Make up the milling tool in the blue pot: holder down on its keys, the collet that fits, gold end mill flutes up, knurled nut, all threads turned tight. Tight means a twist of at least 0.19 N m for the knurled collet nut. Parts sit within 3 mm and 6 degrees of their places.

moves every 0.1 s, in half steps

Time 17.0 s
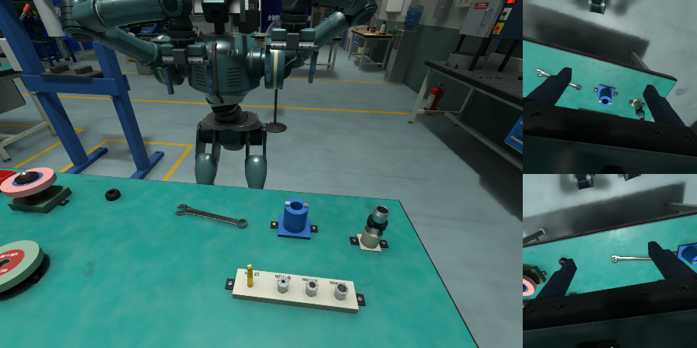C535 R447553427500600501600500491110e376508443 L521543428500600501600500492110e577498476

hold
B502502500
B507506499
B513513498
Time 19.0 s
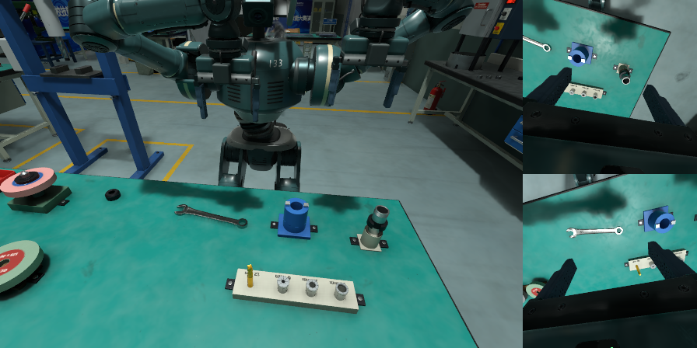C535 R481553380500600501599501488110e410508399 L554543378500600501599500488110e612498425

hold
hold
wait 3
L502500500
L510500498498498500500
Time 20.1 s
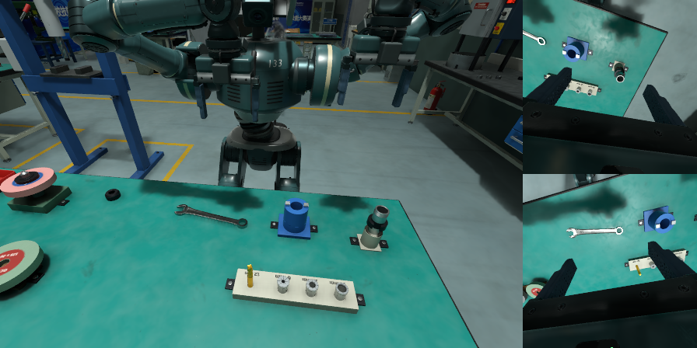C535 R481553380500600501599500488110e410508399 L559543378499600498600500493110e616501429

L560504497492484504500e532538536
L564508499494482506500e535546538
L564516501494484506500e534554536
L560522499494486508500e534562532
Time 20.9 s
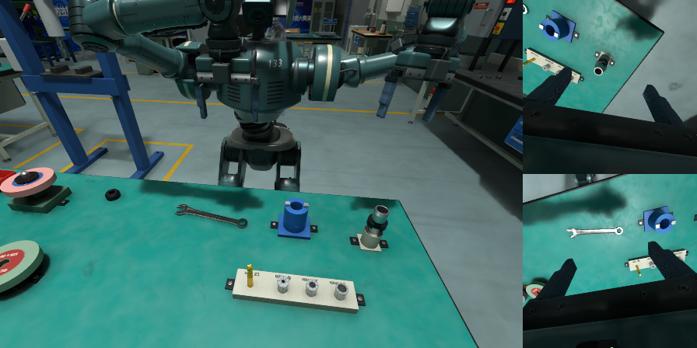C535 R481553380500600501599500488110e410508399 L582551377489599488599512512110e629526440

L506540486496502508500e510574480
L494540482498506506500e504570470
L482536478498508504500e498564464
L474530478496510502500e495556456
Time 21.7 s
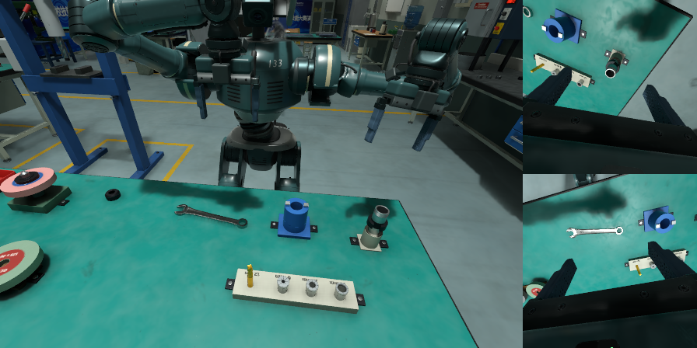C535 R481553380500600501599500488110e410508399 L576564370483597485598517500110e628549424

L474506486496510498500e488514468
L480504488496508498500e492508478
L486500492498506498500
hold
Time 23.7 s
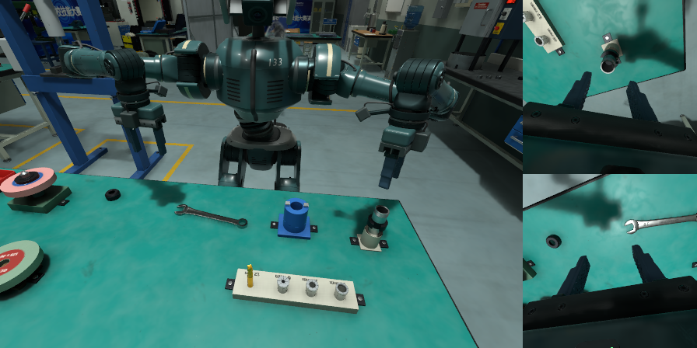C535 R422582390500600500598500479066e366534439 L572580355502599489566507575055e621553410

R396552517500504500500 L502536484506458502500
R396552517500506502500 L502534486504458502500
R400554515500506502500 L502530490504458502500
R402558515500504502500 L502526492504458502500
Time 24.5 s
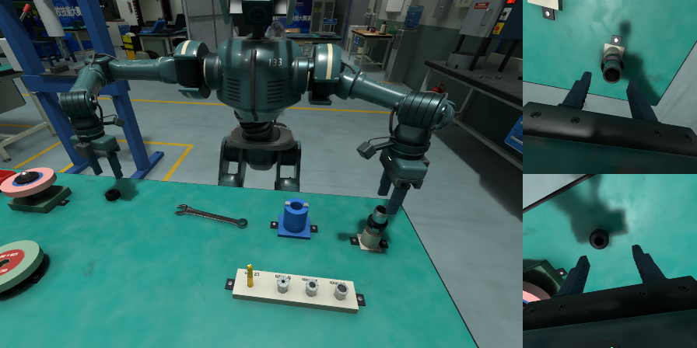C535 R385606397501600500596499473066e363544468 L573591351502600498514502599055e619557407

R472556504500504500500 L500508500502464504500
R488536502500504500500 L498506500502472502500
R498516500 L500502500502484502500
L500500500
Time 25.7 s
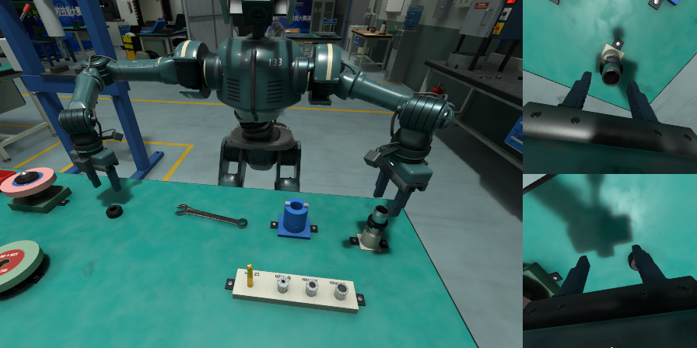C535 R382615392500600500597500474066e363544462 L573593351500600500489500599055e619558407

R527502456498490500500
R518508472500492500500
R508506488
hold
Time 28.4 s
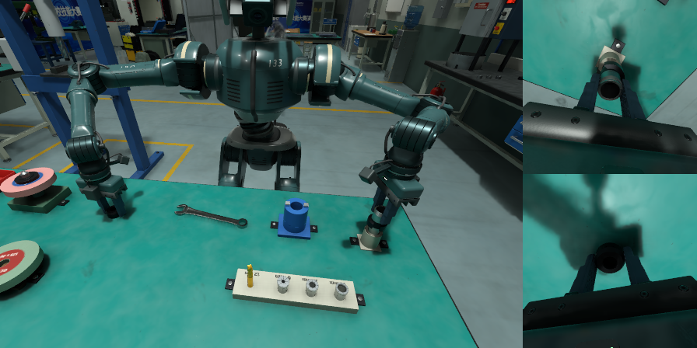C535 R390628379501600500598500480041e365545444 L573603352500600500489500599031e620560410

R504476500500484500500 L500466500500526500500
R522460500498478500500 L500434498500538500500
R542452499500474500500 L496410500500542500500
R566460499500472502500 L474406508500546500500e490466472
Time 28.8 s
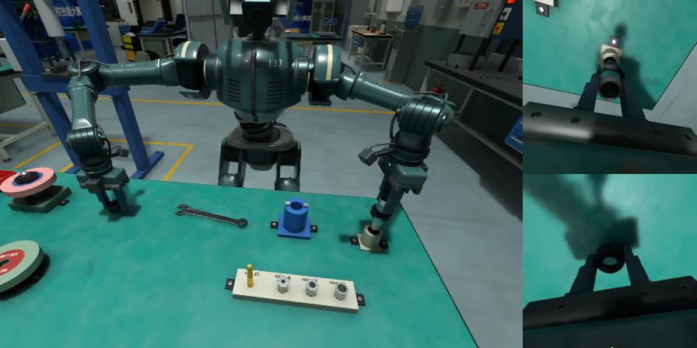C535 R394621379501600500600499494041e364544444 L573592352500600500513500599031e619557408

R586478499500472500500 L448418515498546500500e488452468
R594490499500472500500 L422442523498546500500e479454462
R596494499500472500500 L406464527500546500500e469460454
R596498499500472500500 L398482529500546500500e463460450
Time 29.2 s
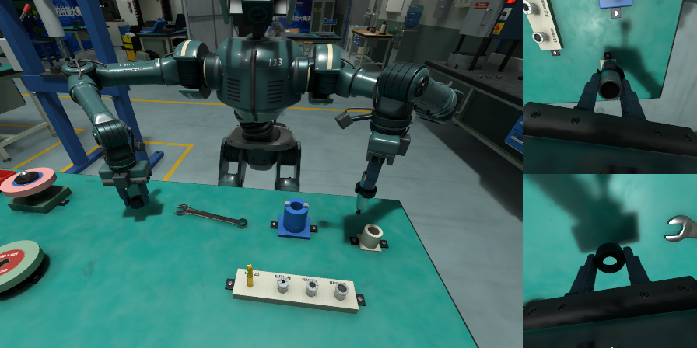C535 R413617378500600500599500515041e367542434 L559580356500600500545500589031e615548400

R596500499500472498500 L396490529500546500500e459462449
R594496499500472498500 L396492529500546500500e449470451
R590496499500472500500 L398494529500546502500e443482447
R580498499500472500500 L408498525500546502500e443480453
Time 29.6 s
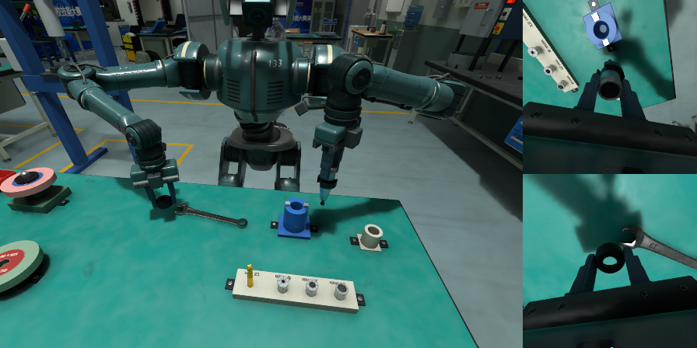C535 R430617378500600500595500532041e374543421 L540579362501600500569500573031e605542389

R564498499500474500500 L424500521500544500500e451476463
R544498499500476498500 L446500515500538500500
R526500502500482498500 L466500510500530500500
R512498500500490500500 L484496504500518500500
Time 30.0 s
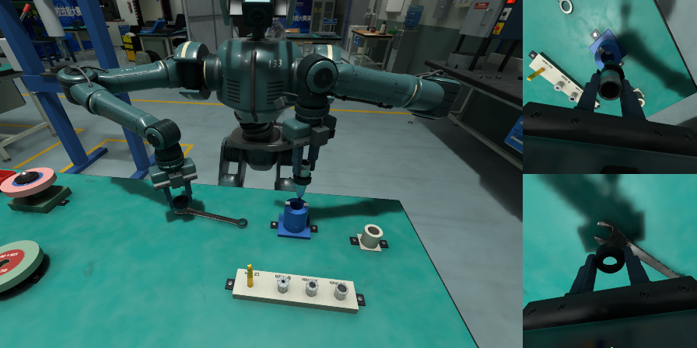C535 R442617378500600500587500550041e379543413 L525579366500600500588500547031e596540383

R504500500500496500500
hold
hold
L500502498500500502500
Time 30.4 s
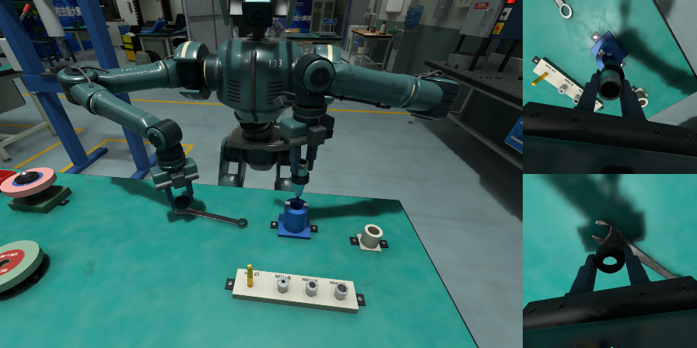C535 R443617378501600500586500551041e379543413 L524579366500600500590500544031e596540382

L500510496
L500522496502500502500
L500532498
L500542500
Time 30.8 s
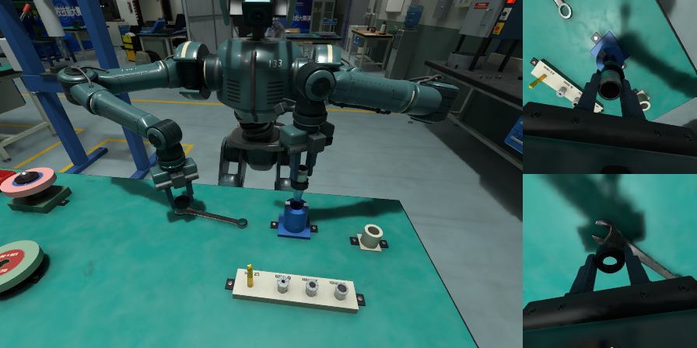C535 R443617378501600500586500551041e379543413 L524583365499600501590500544031e597542383

L500548500
L500546500
L500540500
L500534500
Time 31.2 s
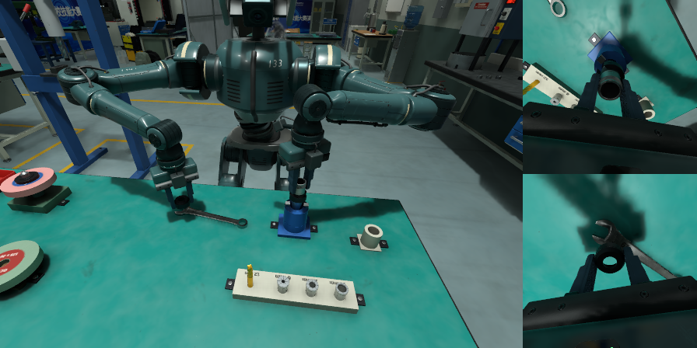C535 R443617378500600500586500551041e379543413 L524593365499600501590500544031e597547383

L500530500
L500522502
L500516502
L500510500
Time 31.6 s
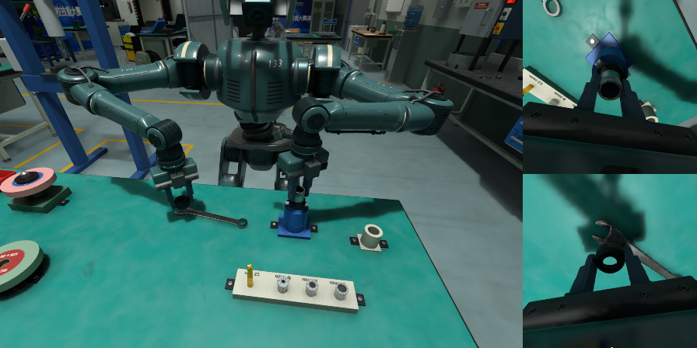C535 R443617378500600500586500551041e379543413 L524599365499600501590500544031e597549384

L500504500
L500500500
hold
hold
L500502500500500500515
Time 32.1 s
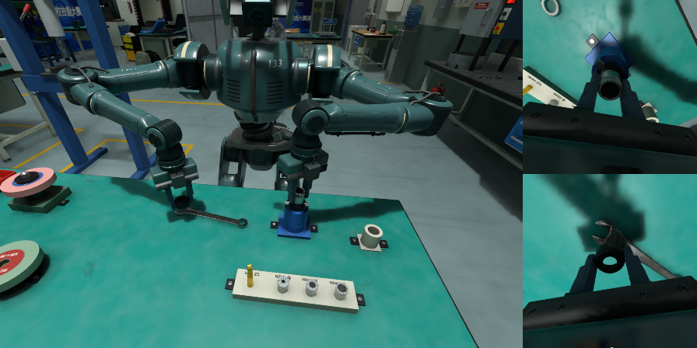C535 R443617378500600500586500551041e379543413 L524600365499600501590500544031e597550384

hold
hold
hold
L500498502
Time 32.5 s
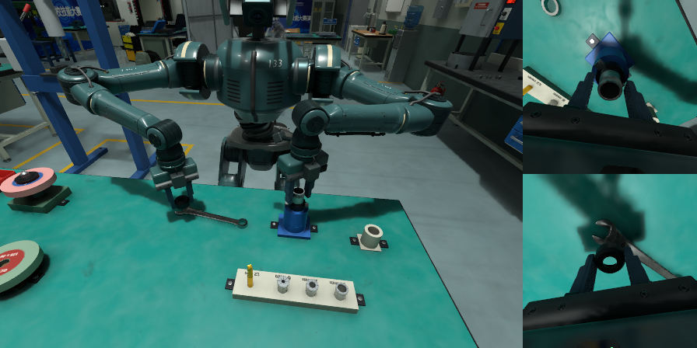C535 R443617378500600500586500551041e379543413 L524600365499600501590500544046e597550384

hold
L500490500
L500478500
L500458492
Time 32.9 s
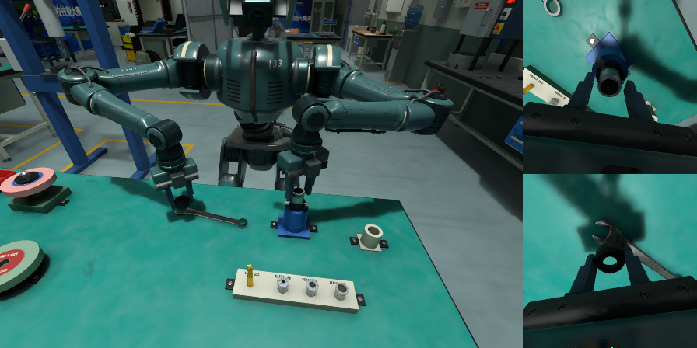C535 R443617378500600500586500551041e379543413 L524597365499600501590500544046e597549384

L502436482
L503444456
L505478424e484480488
L505514402e474498484
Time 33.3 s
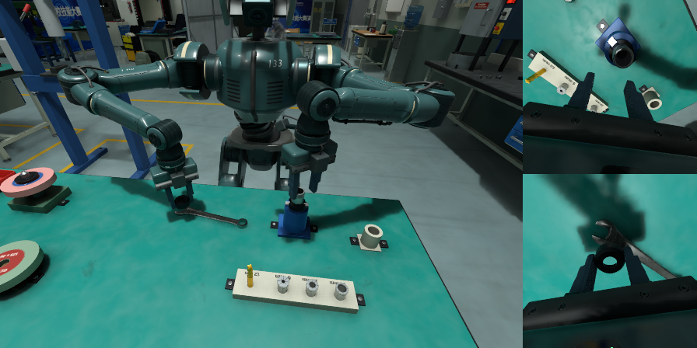C535 R443617378500600500586500551041e379543413 L525589354499600501590500544046e595544382

L507528396e470508482
L507536398
L507538398
L505542400
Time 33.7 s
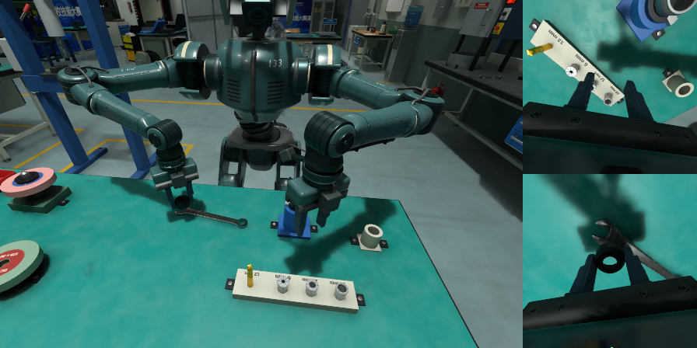C535 R443617378500600500586500551041e379543413 L526596333499600501590500544046e588546378

L505550404
L505556418
L503560438
L501556460
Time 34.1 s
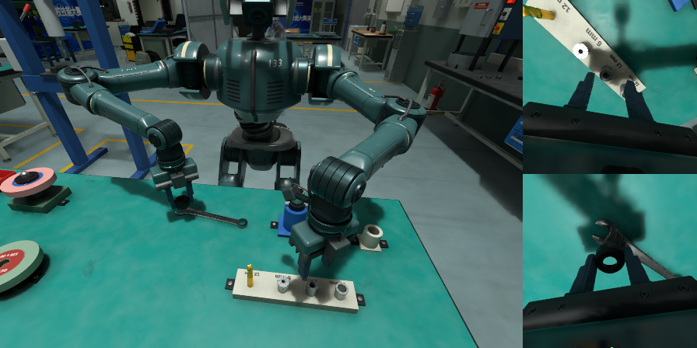C535 R443617378500600500586500551041e379543413 L527606318499600501590500544046e577550374

L500544480
L500526494
hold
hold
hold
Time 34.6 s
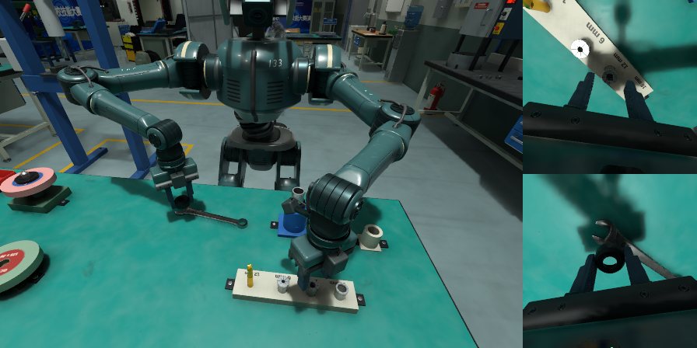C535 R443617378501600500586500551041e379543413 L527612316499600501590500544046e575553374

L500506500498500500500
L500514498
L500522500
L500522500500498498500
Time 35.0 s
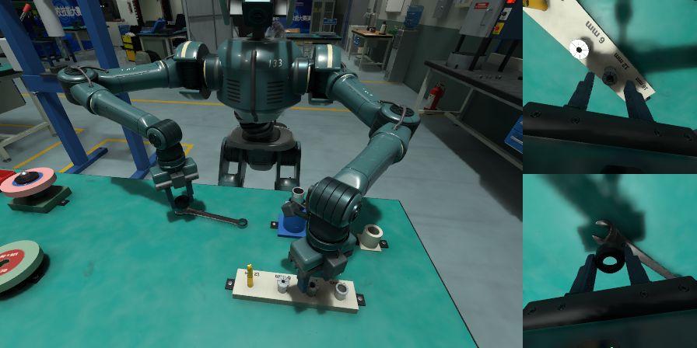C535 R443617378500600500586500551041e379543413 L527614316499600500590501544046e575554374

L500518500
L498510498498500500500
L498506500
L500502500
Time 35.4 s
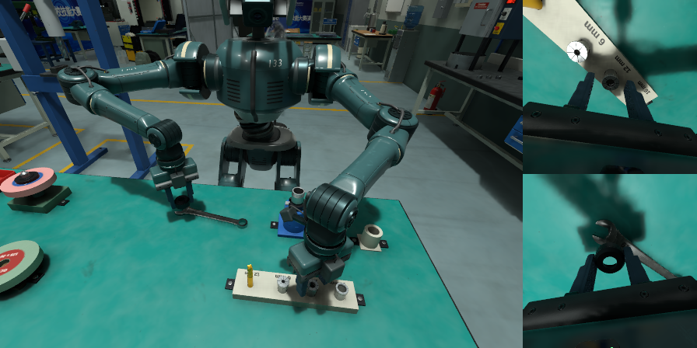C535 R443617378500600500586500551041e379543413 L527617316500600499590501545046e575555374

hold
L502498500500500500467
hold
L500500500
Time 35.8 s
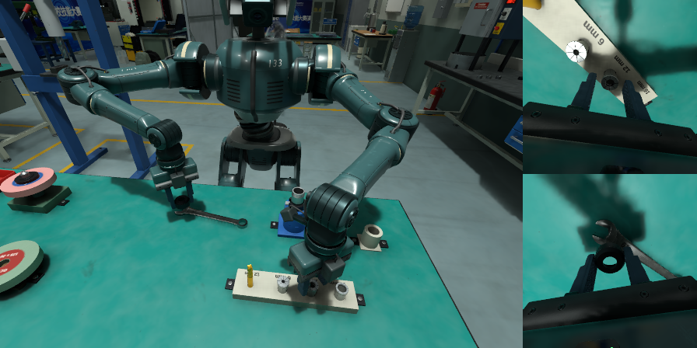C535 R443617378500600500586500551041e379543413 L527617316500600499590501545036e575555374

hold
hold
hold
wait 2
L500486500
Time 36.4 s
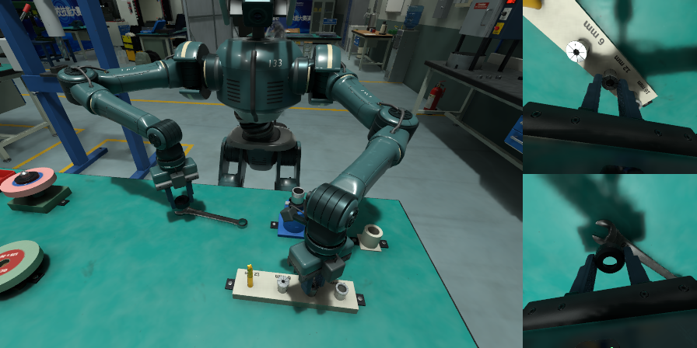C535 R443617378500600500586500551041e379543413 L527617316500600499590501545024e575555374

L500468502
L500438504
L498416514
L496408534
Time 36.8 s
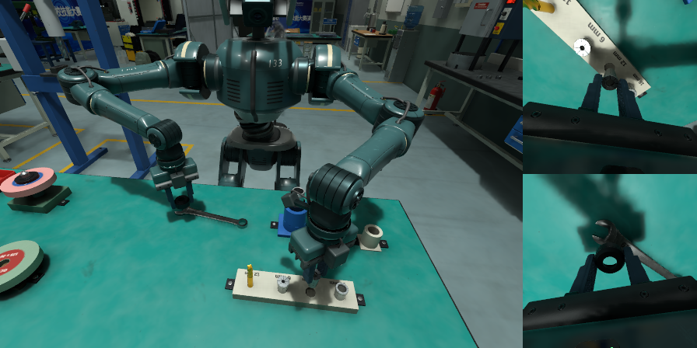C535 R443617378501600500586500551041e379543413 L527606317500600499590501545024e577550374

L497416558
L497432578
L495444590
L493456598
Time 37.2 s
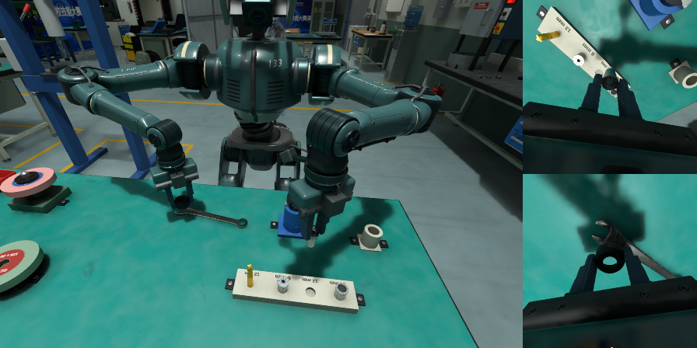C535 R443617378501600500586499551041e379543413 L526591331500600498590501545024e586544377

L493462600
L493472604
L493478602
L495488594
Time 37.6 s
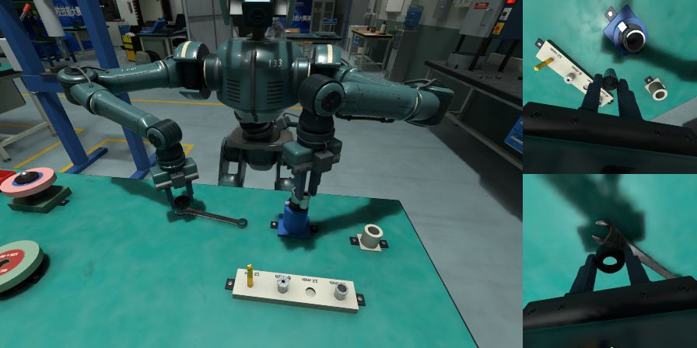C535 R443617378501600500586499551041e379543413 L525585350500600498590501545024e593543381

L495498580
L497502558
L498502536e504496504
L498502518e502492502
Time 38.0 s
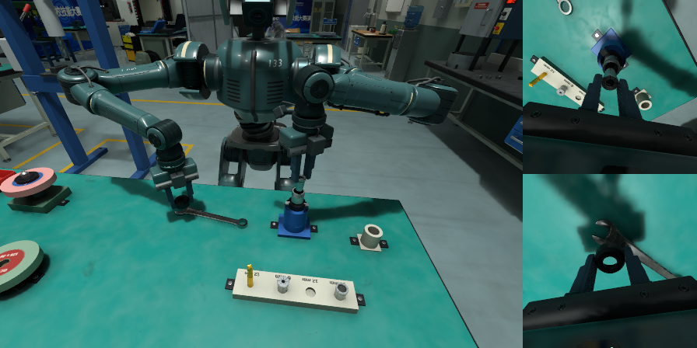C535 R443617378501600500586500551041e379543413 L524584365500600499589501545024e596542383

hold
hold
hold
L502504498
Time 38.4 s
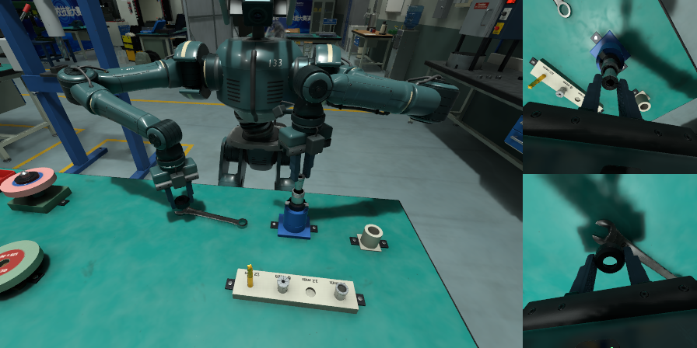C535 R443617378500600500586500551041e379543413 L524584366500600499589501545024e596542383

L502510496
L502520496
L500528498
L500530500
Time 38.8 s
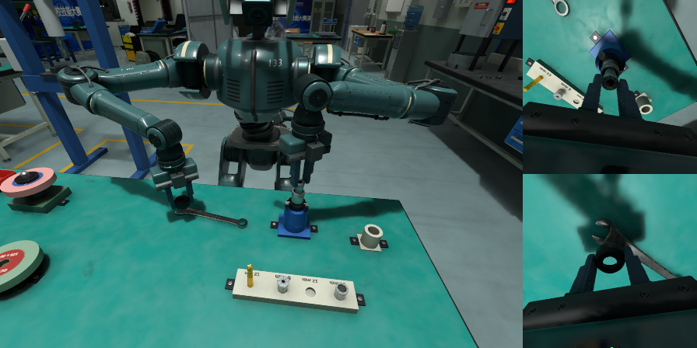C535 R443617378500600500586500551041e379543413 L524589365500600499589500545024e597544383

L500528500
L500524500
L500520500
L500514500
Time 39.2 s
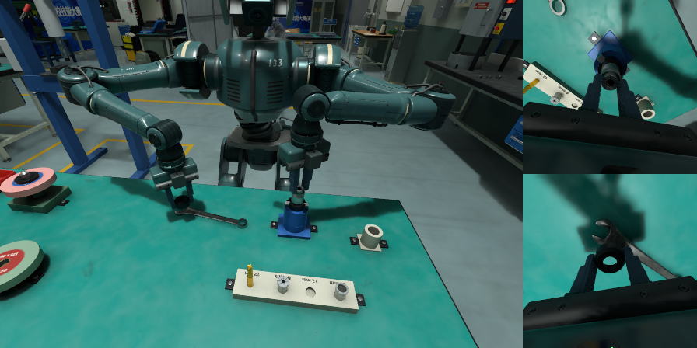C535 R443617378500600500586500551041e379543413 L524593365500600499590501545024e597546383

L500508500
hold
hold
L500500500
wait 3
L500500500500500500512
L500502500
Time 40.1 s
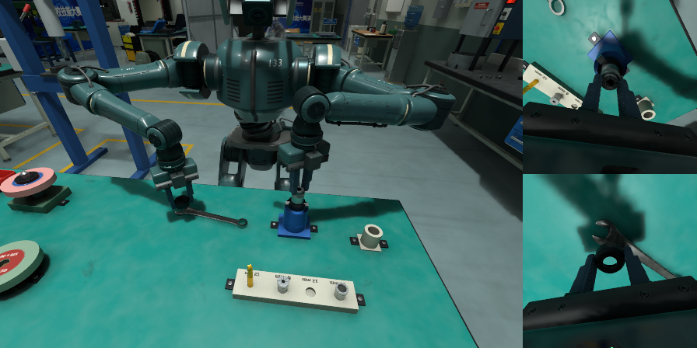C535 R443617378500600500586500551041e379543413 L524594365500600499590501545024e597546383

hold
hold
hold
L500498500
L500492500
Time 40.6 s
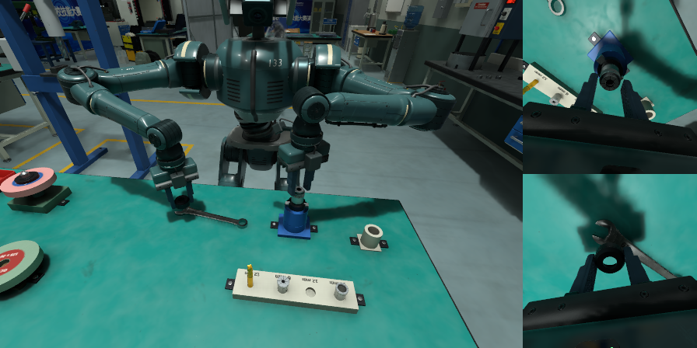C535 R443617378500600500586500551041e379543413 L524594365500600499590501545036e597546383

L500480500
L494468492
L482456474
L467458450
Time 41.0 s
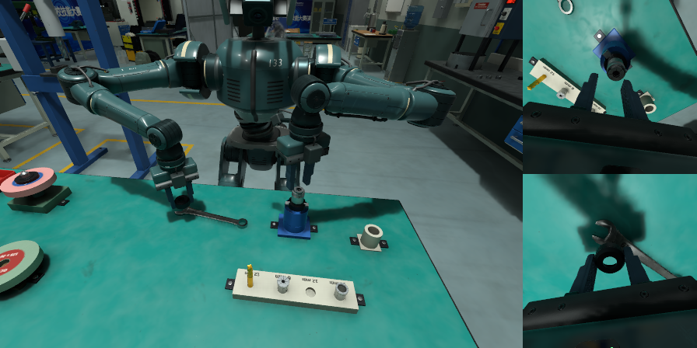C535 R443617378500600500586500551041e379543413 L522586362500600499590501545036e595544382

L453480429502500500500
L445504417
L443516413
L443518413
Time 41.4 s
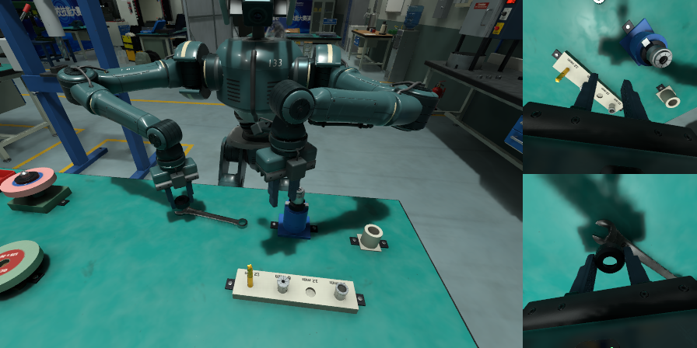C535 R443617378500600500586500551041e379543413 L511587345500600500589500545036e581543375

L443520413
L443526413
L445534415
L451542423
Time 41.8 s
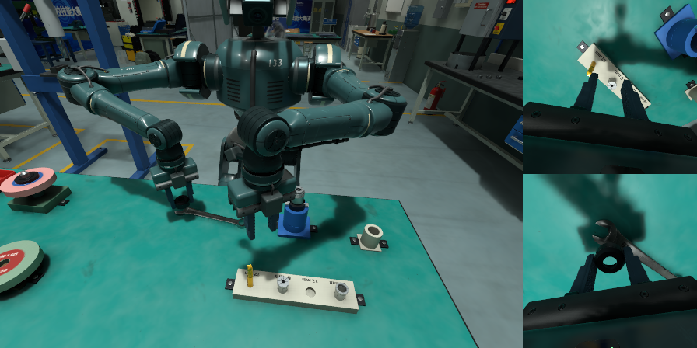C535 R443617378500600500586500551041e379543413 L499592327500600501589500545036e563544370

L461550441
L475552460
L488544478
L496528490
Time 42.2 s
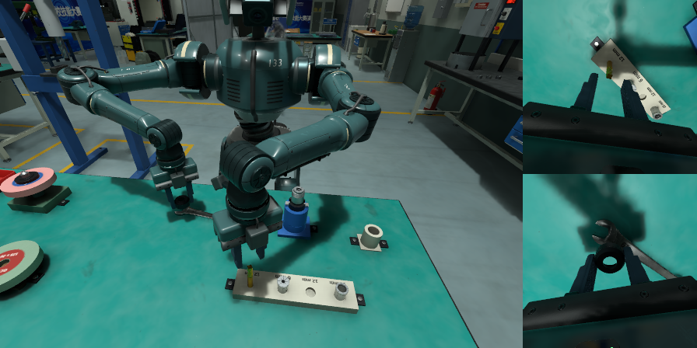C535 R443617378500600500586500551041e379543413 L495602320500600500589500545036e551547370

L500514498500500500500
hold
hold
hold
L500508500
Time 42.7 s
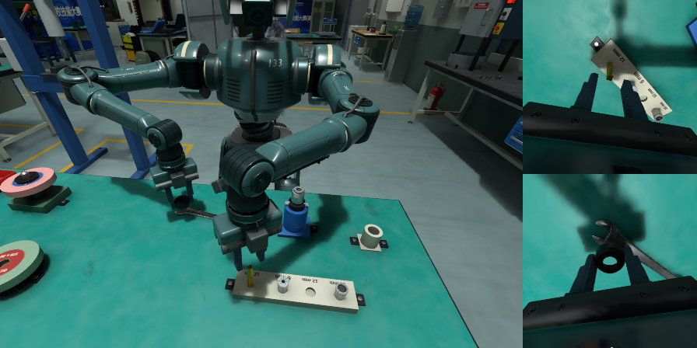C535 R443617378501600500586500551041e379543413 L495603320500600500590500545036e550548370

L500520500
L500538500
L500548500
L500548500
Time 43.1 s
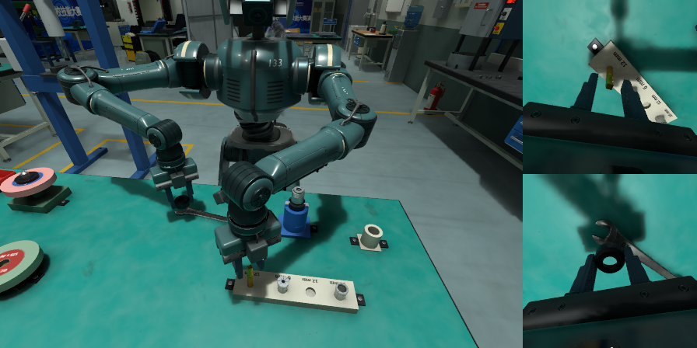C535 R443617378500600500586500551041e379543413 L495611320500600500590500545036e550551371

L500538498
L500526500
L500516500
hold
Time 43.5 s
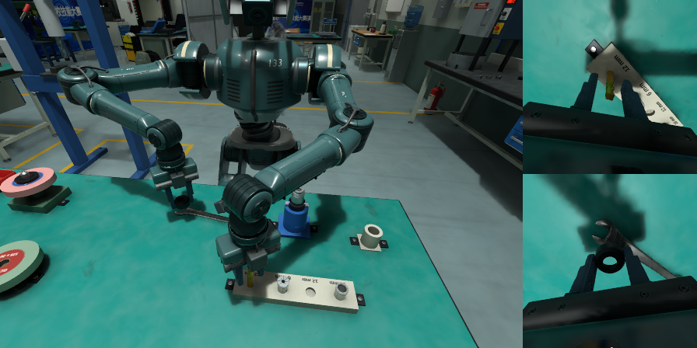C535 R443617378500600500586500551041e379543413 L495616320500600500590500544036e549554371

hold
L500500500500500500464
hold
hold
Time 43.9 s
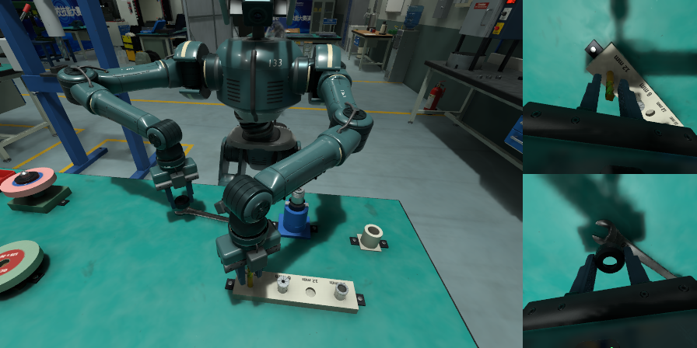C535 R443617378500600500586500551041e379543413 L495616320500600500590500544022e549554371

hold
hold
hold
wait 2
L500484500
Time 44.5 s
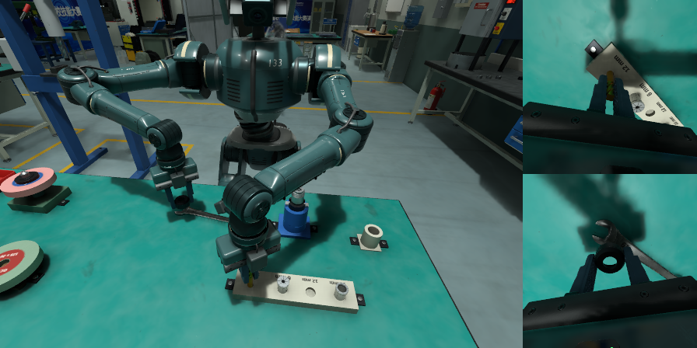C535 R443617378500600500586500551041e379543413 L495616320500600500590500544011e549554371

L500462500
L502428502
L504406508
L518400530
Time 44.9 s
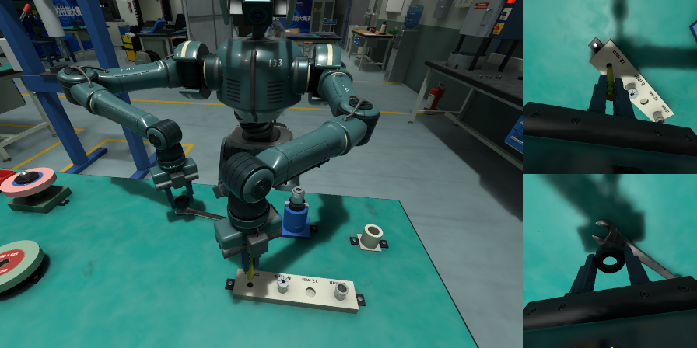C535 R443617378501600500586500551041e379543413 L495603320500600500590500545011e551548370

L533410552
L547428571500500500500
L555442583
L559452591
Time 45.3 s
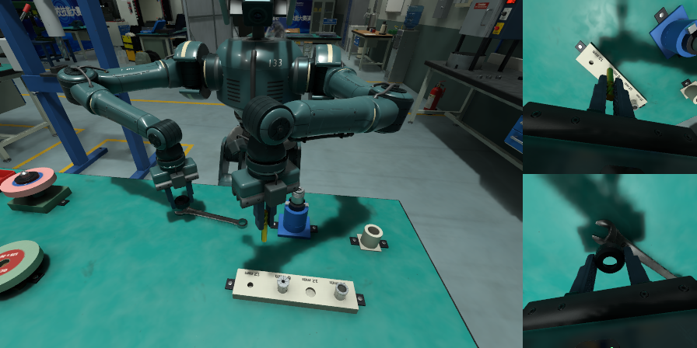C535 R443617378501600500586499551041e379543413 L504587333500600499590501544011e568542371

L559458593
L559466593
L559472593
L557484589
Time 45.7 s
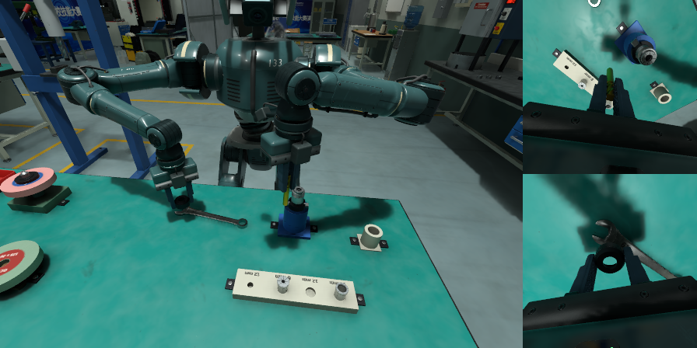C535 R443617378501600500586499551041e379543413 L514580350500600499590501545011e586540377

L551494577
L537502556
L522502536
L508502516
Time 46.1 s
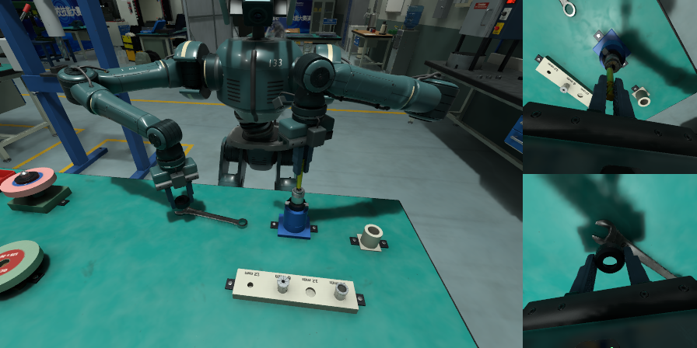C535 R443617378501600500586500551041e379543413 L524579365500600500590500545011e595540382

L502502506
hold
L500500500
hold
L500502498
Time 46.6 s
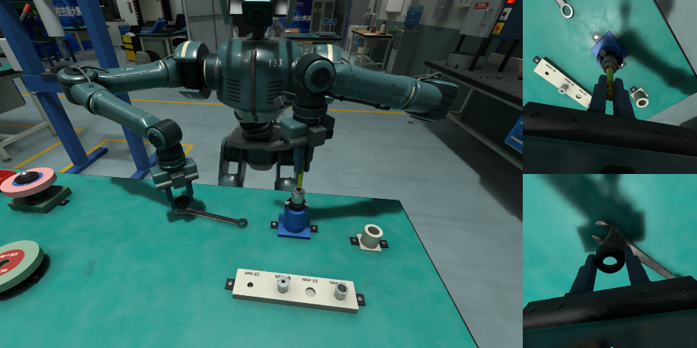C535 R443617378500600500586500551041e379543413 L524579365500600500589500545011e596541382

L500506498
L500508500
L500510500
L500510500
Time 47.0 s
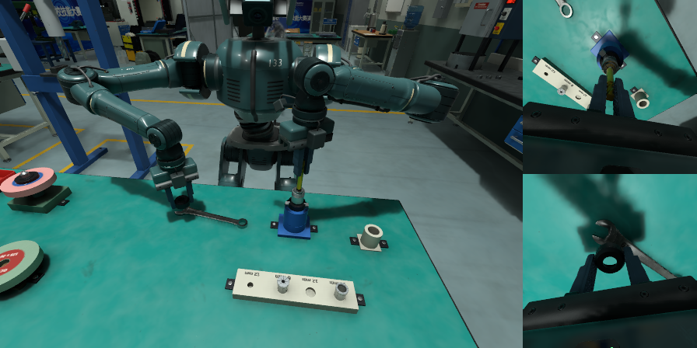C535 R443617378500600500586500551041e379543413 L524581365500600500589500545011e596541382

L500512500
L500512500
L500510500
L500510500
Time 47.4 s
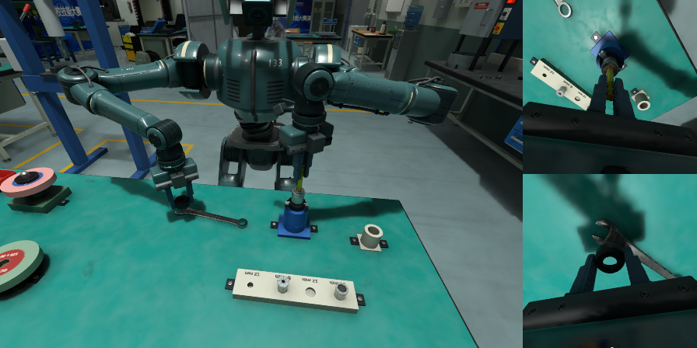C535 R443617378500600500586500551041e379543413 L524583365500600500590500545011e596542382

L500510500
L500512500
L500512500
L500512500
